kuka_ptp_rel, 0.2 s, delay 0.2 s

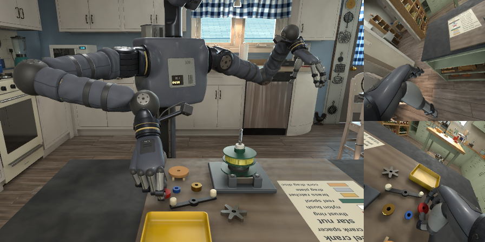R joints 81 65 -96 117 42 -69 97, 539 -299 21, 9 15 -99, 86 -51 0, 15, tips 17 25 107, 18 66 108, 6 43 67, -10 41 60, -21 40 54. L joints -12 70 50 128 80 -98 23, 378 425 211, 0 0 -100, -100 0 0, 96, tips 15 12 123, 21 -106 124, 4 -106 125, -13 -107 122, -28 -104 102. Torso joints 597. Base. Camera 989 -514 344, -83 49 -28, 51 86 0

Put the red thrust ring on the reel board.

R: PTP_REL {A1 0.01, A2 -0.10, A3 0.01, A4 -0.09, A5 0.04, A6 -0.03, A7 -0.01}
R: GRIP(16.7)
R: SET_thumb({thumb_x 0.4, thumb_y -3.3, thumb_z 0.9})
R: SET_index({index_x -0.1, index_y 3.1, index_z 0.5})
L: PTP_REL {A1 -0.01, A2 0.04, A3 -0.06, A4 -0.05, A5 -0.01, A6 0.05, A7 0.00}
